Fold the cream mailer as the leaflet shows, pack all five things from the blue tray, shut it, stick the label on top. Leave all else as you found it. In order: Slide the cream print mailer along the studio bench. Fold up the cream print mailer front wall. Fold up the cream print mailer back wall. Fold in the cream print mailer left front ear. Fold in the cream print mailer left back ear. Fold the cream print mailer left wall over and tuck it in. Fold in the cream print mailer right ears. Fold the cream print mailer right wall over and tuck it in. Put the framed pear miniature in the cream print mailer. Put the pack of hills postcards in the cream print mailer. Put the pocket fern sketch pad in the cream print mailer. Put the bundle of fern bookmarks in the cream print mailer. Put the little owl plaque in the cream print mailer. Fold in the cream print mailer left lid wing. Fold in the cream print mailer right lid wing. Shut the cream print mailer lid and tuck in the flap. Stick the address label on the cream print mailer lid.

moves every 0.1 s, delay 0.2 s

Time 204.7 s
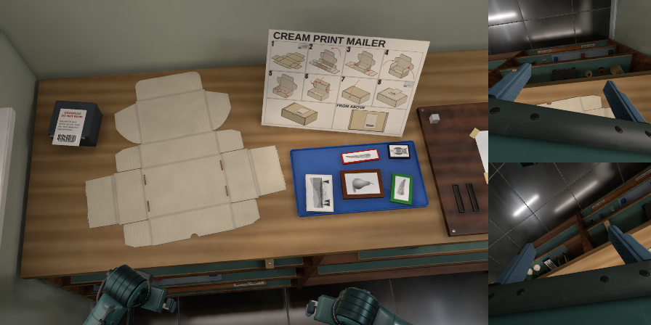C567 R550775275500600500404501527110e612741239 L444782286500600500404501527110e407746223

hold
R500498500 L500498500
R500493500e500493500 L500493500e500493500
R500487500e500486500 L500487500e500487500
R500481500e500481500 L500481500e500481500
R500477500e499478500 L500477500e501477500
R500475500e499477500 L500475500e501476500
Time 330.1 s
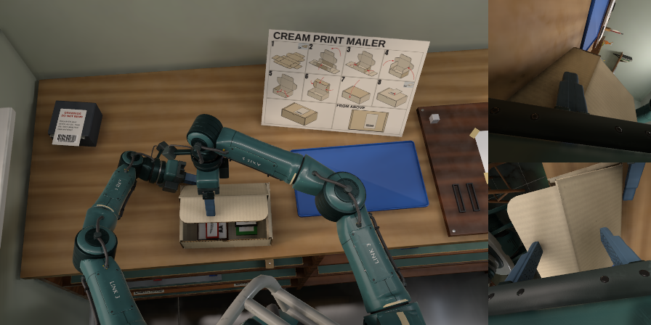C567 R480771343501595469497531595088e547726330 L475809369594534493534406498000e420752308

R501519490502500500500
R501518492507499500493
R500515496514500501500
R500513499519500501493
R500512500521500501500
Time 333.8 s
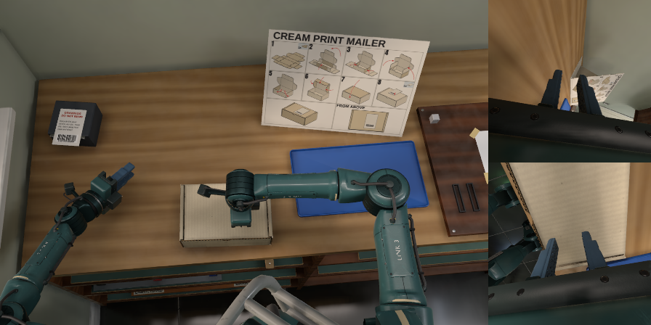C567 R499795342499600502496498600033e572733334 L419799375546535581521406528024e385743267

R515497511 L479499500501487500500
R515497511 L480499500501488500500
R515497511 L482498500501488501500
R514497510 L482499499500488501500
R513497509 L482499499501489500500
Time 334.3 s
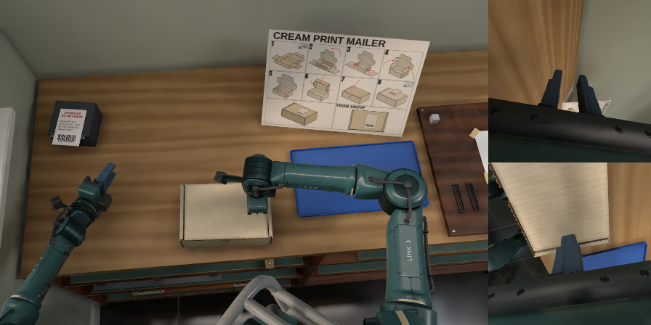C567 R507793349500600501496499600000e580731334 L407798374524535591514406532024e384748258

R513497509499500500500 L481498499501489500500
R513497510 L480498499501489500500
R513498510 L481497499501489500500
R511498508 L475498498501488501500
L461498496500486501500
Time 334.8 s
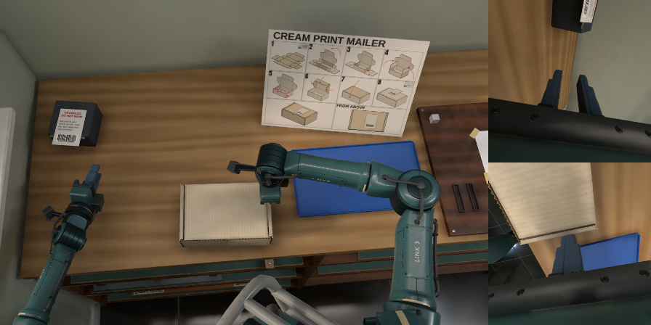C567 R515791354500600500496500600000e586731333 L397798373505534594508406534024e387760250

L457498495500487500500
R500500500 L475498497
hold
hold
hold
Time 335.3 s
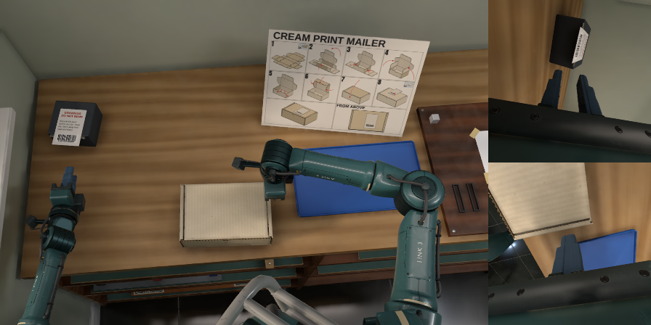C567 R517791355500600500496500600000e588730332 L382797371488534593502406535024e389765246

L500500500
L500500501
L495502510501501500500
L489504522502503499500
L487504528503504498500
L488504527503504498500
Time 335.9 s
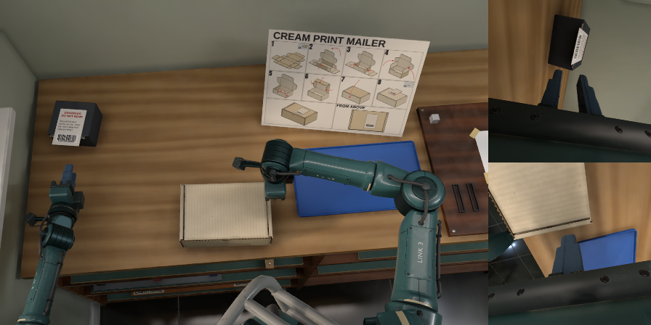C567 R517791355500600500496500600000e588730332 L381798374489533594502406534024e389765248

L490506526502504499500
L493508528501503500500
L497507526
L499505519
L499504513
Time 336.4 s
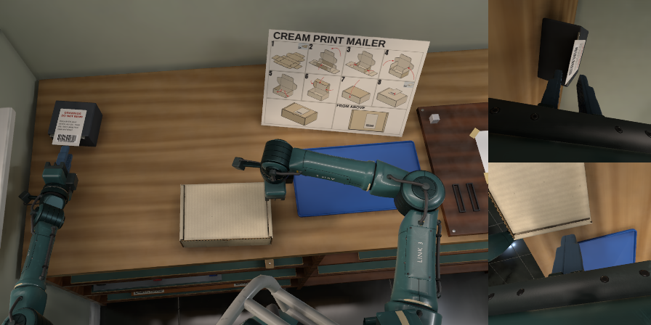C567 R517791355500600500496500600000e588730332 L375801389496529596502404529024e389758266

L500504512
L500503509
L500501504
hold
hold
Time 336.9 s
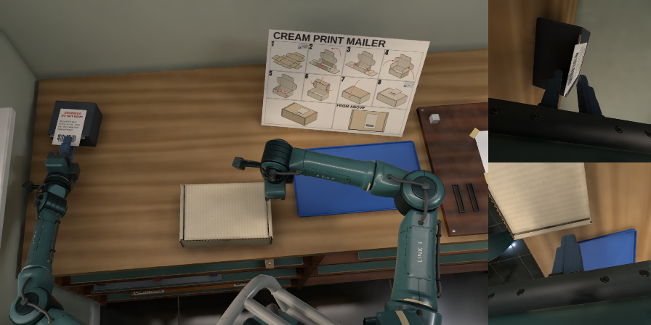C567 R517791356500600500496500600000e588730332 L375803396496529596502404529024e393757276

L500500500500500500497
L500500500500500500496
L500500500500500500497
hold
L500500500500500500497
hold
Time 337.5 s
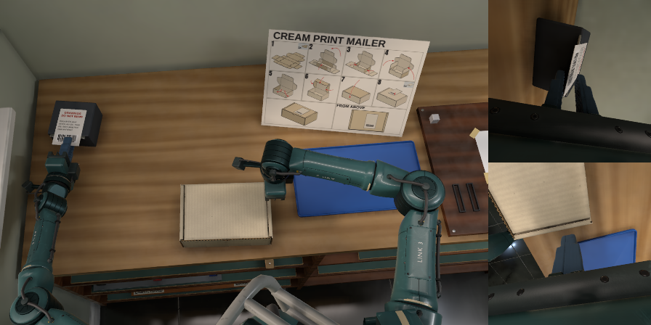C567 R517791355500600500496500600000e588730332 L375803396496529596502404529018e393757276

L500500500500500500497
hold
L500500500500500500497
hold
L500500500500500500497
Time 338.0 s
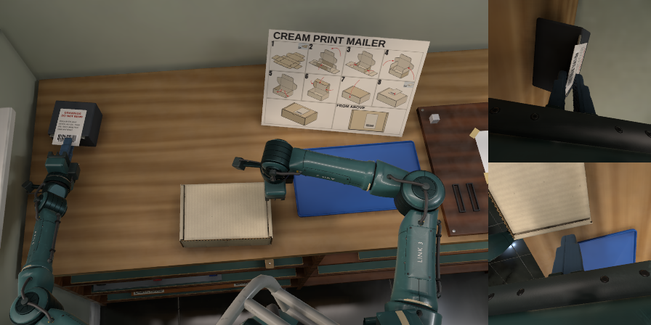C567 R517791355500600500496500600000e588730332 L375803396496529595502404529012e393757276

hold
hold
hold
L500501498
L500496495
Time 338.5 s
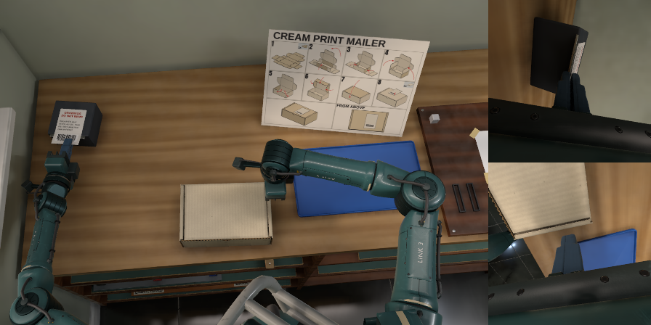C567 R517791355500600500496500600000e588730332 L375802396496529596501404529002e393757276

L500492491
L499489489
L503486488
L510484484500499499500
L515482479500498499500
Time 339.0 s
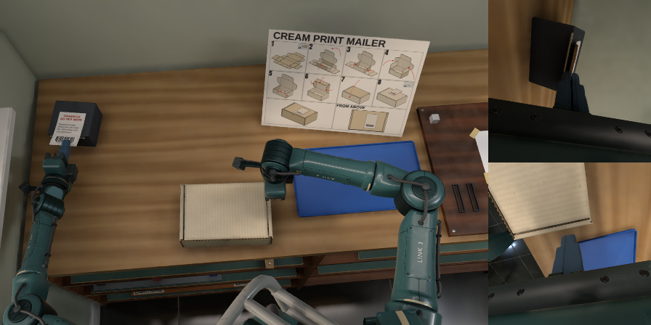C567 R517791355500600500496500600000e588730332 L375798393496529596502404529000e390755272

L520481477500497500500
L527483477500496500500e501519469
L533485477501496500500e504519474
R500500500 L540489479501496500500
L545493481501497500500
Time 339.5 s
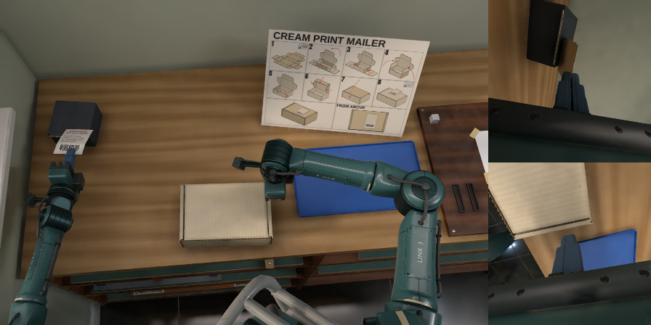C567 R517791355500600500496500600000e588731332 L385789382492530595500405530000e388761256

L547496482501498500500
L548498483
L549498483
L549498483500500499500
L549498483
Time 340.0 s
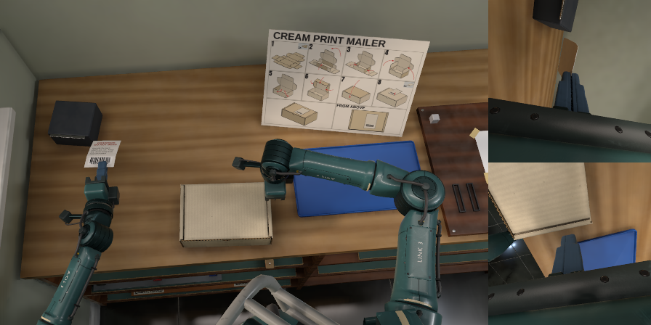C567 R517791355500600500496500600000e588730332 L409786371487529595500404529000e393772248

L548498483
L548497483501500500500
L548497483
L548498483
L548497483
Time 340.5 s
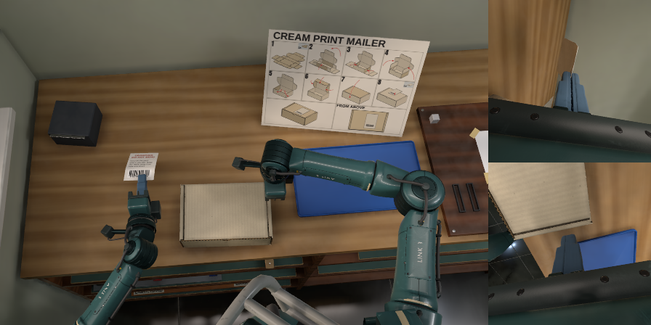C567 R517791355500600500496500600000e588730332 L435785362487529595499404529000e404785248

L548497483
L549497483
L548498483
L548498483
L548498483
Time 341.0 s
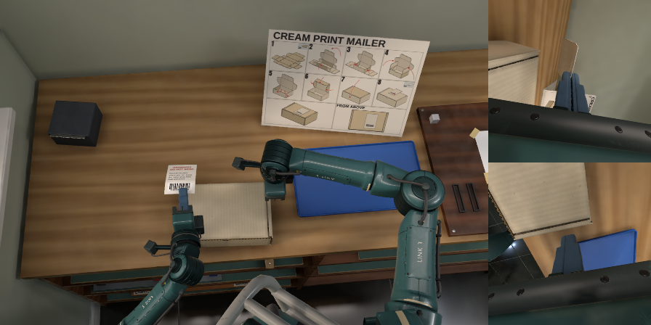C567 R517791355500600500496500600000e588730332 L462784352487529595499404530000e422798251

L548498483
L548498482500500499500
L542498484e530505507
L523499491e512501508
L506500498
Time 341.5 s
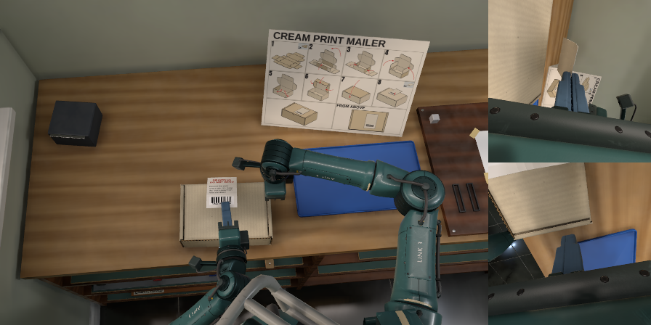C567 R517791355500600500496500600000e588730332 L489783343487530595499405530000e445806253

hold
hold
L496503497
R497500500 L493507494
R484500500 L495512495501500500500
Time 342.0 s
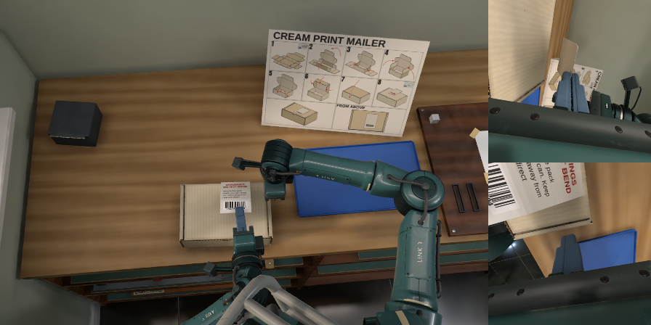C567 R517791355500600500496500600000e588730332 L495783341487530595499405530000e448806255

R471499500 L499517497e486498496
R465499499 L500519498501500500500e485497498
R464499499 L500518497502500500500e488498495
R464502500 L501518495503501500500e487497497
R467506500 L501518495503501500500e484496502
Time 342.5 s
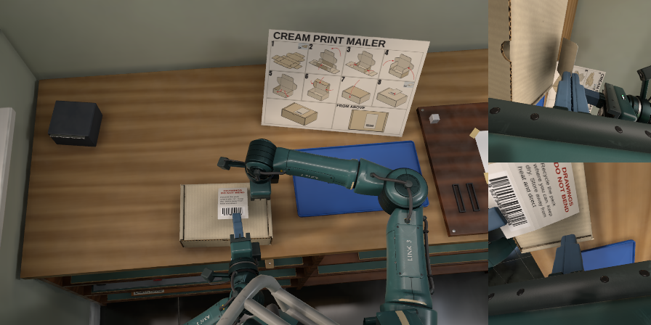C567 R506791355500600500496500600000e578731334 L493790339487528595499404528000e442805252

R477518500 L500516494504500500500e487496500
R489527500 L501515494504500500500e489496500
R497524500 L501510496e493497501
R499516500 L500502499501500500513e497499502
R500510500 L499498500
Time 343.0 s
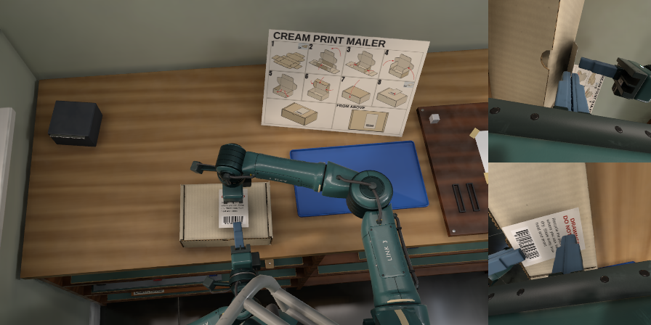C567 R492798355501600500496500600000e563735333 L493799336487522597499402522000e435804251

R500506500 L500496500
R500503500 L500496500
L498498499500501500500
L489500497499506499500
L480500493499512497500
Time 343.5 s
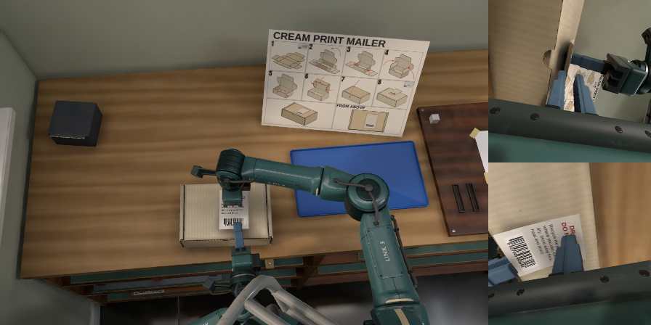C567 R492803355500600500496500600000e563737333 L493798335487521597499402521014e434803252

L476499491498515496500
R500501500 L476499490498515497500
R500493499 L477499490499515497500
R500485496500500500528 L476498492498514497540
R501487486 L468495500497512497540
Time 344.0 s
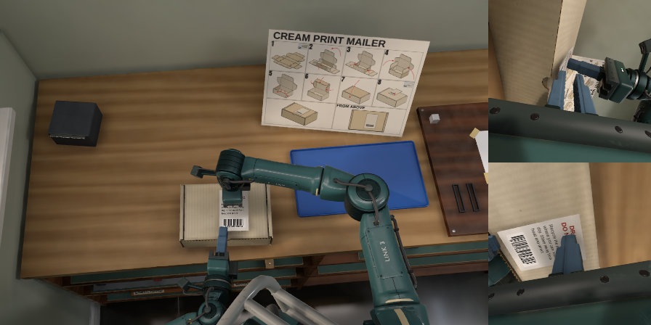C567 R492803355500600500496500600000e563737333 L484798332508523597499403523014e411792247

R501496474 L461492511497510497540
R501501469 L459490519497509497535
R501502471 L461489523496509498500
R501507482 L463488526496509498500
R500512494499500500500 L464488527496508498500
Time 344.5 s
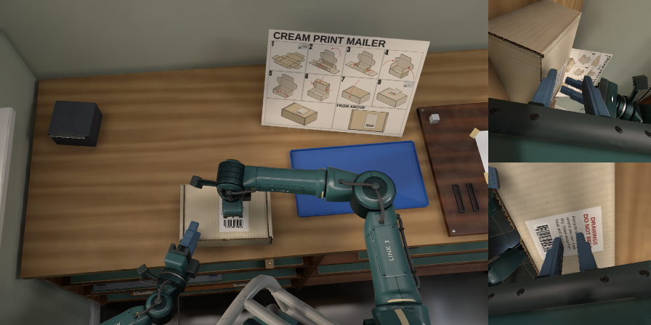C567 R492798345500600501496499600025e566735334 L465794334531525592498404527043e387762244

R500512500 L464488527496508498500
R500508501 L467489526497508498500
L480493515498505498500
R500500500 L493498505
R500490500
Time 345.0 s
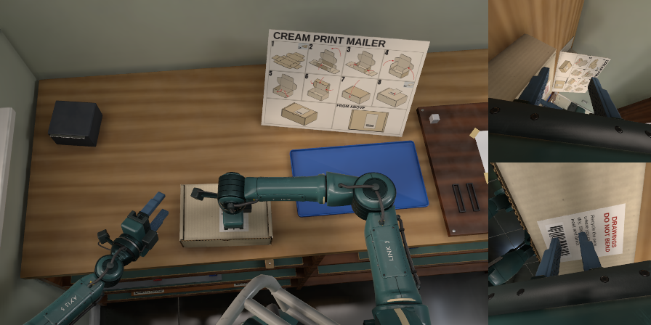C567 R492803341500600500496500600028e567737333 L446786349546529584499406534060e382745243

R499478499500500502540
R497469500500500510540
R497467500499500519540
R504469501499500523500
R512472502499500524500
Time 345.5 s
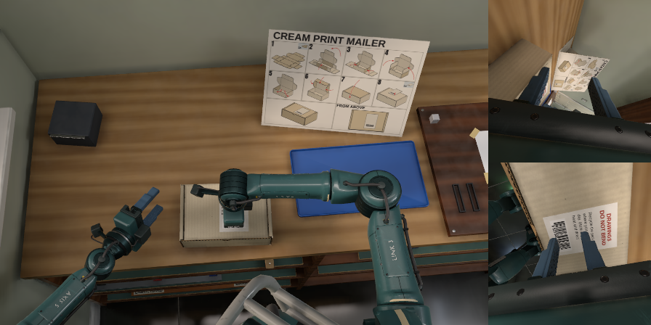C567 R492795341494600500496500600039e570734334 L444786350548529583498406534060e382745243

R520478503499500524500
R525484504499500524500
R526488504499499524500
R527489504499499524500
R528489504498500524500
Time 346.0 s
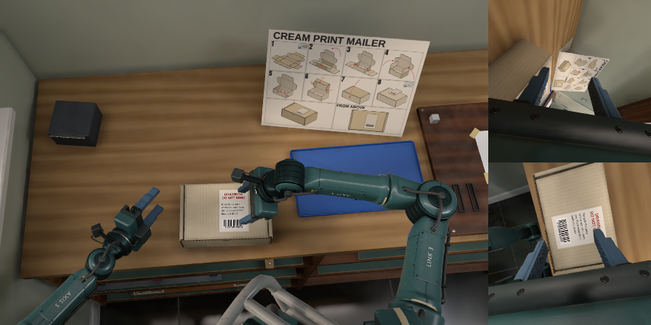C567 R499781342451587498496500600069e600739328 L444786350548529583498406534060e382745243

R527489504499500522500
R516493503500500513500
R505498501
L499501500
hold
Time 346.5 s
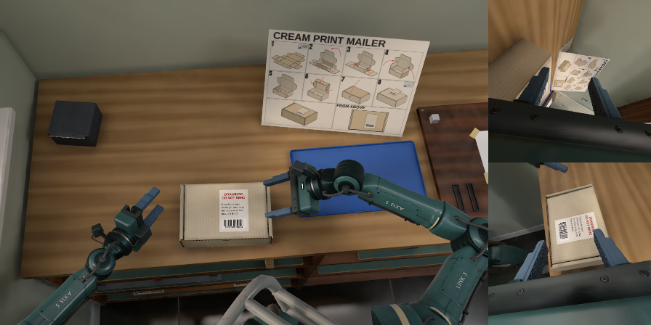C567 R513775344421562497496500600069e623748312 L444785350548529583498406534060e382745243

hold
hold
hold
hold
hold
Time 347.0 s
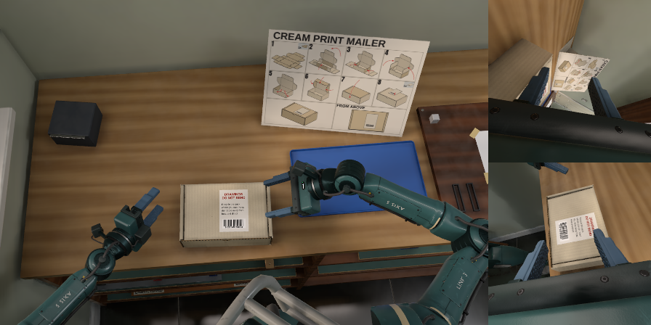C567 R513775344421562497496500600069e623749312 L444786350548529583498406534060e382745243

hold
hold
hold
hold
hold
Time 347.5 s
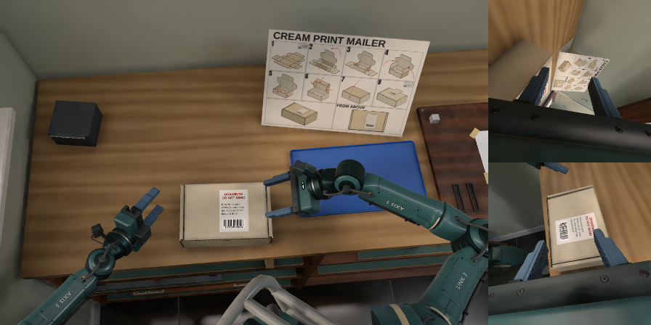C567 R513775344421562497496500600069e623749312 L444786350548529583498406534060e382745243

done
